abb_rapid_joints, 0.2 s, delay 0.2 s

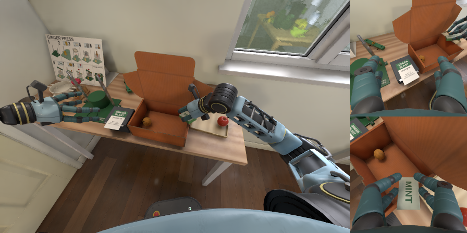R joints 34 45 -38 129 47 -82 120, 477 -113 144, 50 33 -80, 48 -87 -5, 22, tips 19 -21 129, 19 18 129, -19 29 131, -19 -29 131. L joints -17 70 24 121 105 -51 58, 486 270 236, 58 -64 -50, -74 -67 0, 112, tips 19 66 131, 19 -66 131, -19 -66 131, -19 66 131. Torso joints 673. Base. Camera 128 -10 567, 61 -9 -78, -15 -99 0
T_ROB_R: MoveAbsJ [33.6,44.7,-38.0,129.2,46.6,-82.2,119.9], vmax, fine, tool0;
T_ROB_R: g_MoveTo 22.5;
T_ROB_R: Set_thumb [18.5,-21.1,129.4];
T_ROB_R: Set_index [18.6,17.6,129.0];
T_ROB_R: Set_middle [-18.6,28.6,130.9];
T_ROB_R: Set_ring [-18.6,-29.3,130.8];
T_ROB_L: MoveAbsJ [-16.7,70.4,24.1,121.2,104.9,-51.2,58.0], vmax, fine, tool0;
T_ROB_L: g_MoveTo 111.7;
T_ROB_L: Set_thumb [18.6,66.1,131.0];
T_ROB_L: Set_index [18.6,-66.1,131.0];
T_ROB_L: Set_middle [-18.6,-66.0,131.1];
T_ROB_L: Set_ring [-18.6,66.1,131.0];
Set_torso [672.9];
Set_base [0.0,0.0,0.0];

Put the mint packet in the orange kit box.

T_ROB_R: MoveAbsJ [40.4,20.3,-55.3,110.3,24.9,-93.6,139.3], vmax, fine, tool0;
T_ROB_R: g_MoveTo 22.3;
T_ROB_R: Set_thumb [18.5,-21.6,129.6];
T_ROB_R: Set_index [18.6,17.5,128.3];
T_ROB_R: Set_middle [-18.6,17.6,128.4];
T_ROB_R: Set_ring [-18.6,-18.2,128.5];
T_ROB_L: MoveAbsJ [-16.8,70.2,24.4,121.3,105.0,-51.4,57.9], vmax, fine, tool0;
T_ROB_L: Set_index [18.6,-66.2,131.0];
T_ROB_L: Set_middle [-18.6,-66.2,131.0];
T_ROB_L: Set_ring [-18.6,66.2,131.0];
Set_base [-0.1,0.0,0.0];
